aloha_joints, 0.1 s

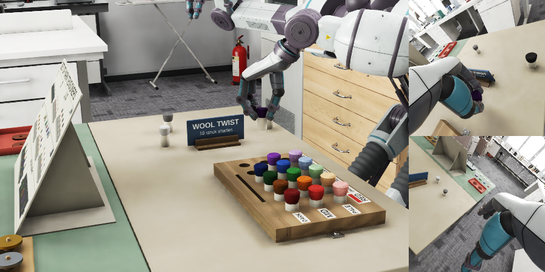R joints 110 83 -24 135 -84 103 -131, 470 -363 1157, 0 0 -100, 100 0 0, 119, tips 21 -14 152, 30 130 154, 6 130 155. L joints 123 60 -76 114 99 -64 -7, 683 161 956, 0 -1 -100, -48 88 -1, 16, tips 21 -38 153, 34 -73 155, 9 -74 154. Torso joints 288. Base. Camera 1621 1327 1366, -52 -80 -30, -83 55 -4
[2.149, 1.045, -1.333, 1.997, 1.720, -1.112, -0.127, 0.13, 0.021, -0.038, 0.153, 0.034, -0.073, 0.155, 0.009, -0.074, 0.154, 1.927, 1.457, -0.418, 2.355, -1.463, 1.805, -2.286, 1.00, 0.021, -0.014, 0.152, 0.030, 0.130, 0.154, 0.006, 0.130, 0.155, 0.288, 0.000, 0.000, 0.000]

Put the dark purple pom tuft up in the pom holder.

[2.131, 1.046, -1.316, 1.868, 1.769, -1.141, -0.269, 0.01, 0.023, -0.047, 0.151, 0.032, -0.067, 0.153, 0.009, -0.071, 0.153, 1.924, 1.459, -0.419, 2.357, -1.464, 1.802, -2.286, 1.00, 0.021, -0.014, 0.152, 0.030, 0.130, 0.154, 0.006, 0.130, 0.155, 0.289, 0.000, 0.000, 0.000]
